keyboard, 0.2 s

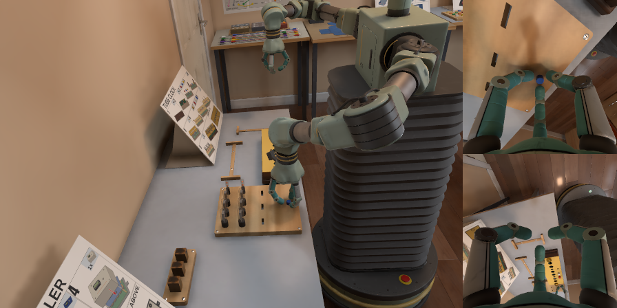R 130 532 1459, 0 100 0, 67 0 -74, 30, tips 0 -23 132, 20 11 133, -20 11 133. L 94 700 799, 0 100 0, 56 0 83, 24, tips 0 20 146, 17 -10 147, -17 -10 147. Base. Camera 732, -6 54 84, 99 11 0

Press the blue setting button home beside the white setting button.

L> x1
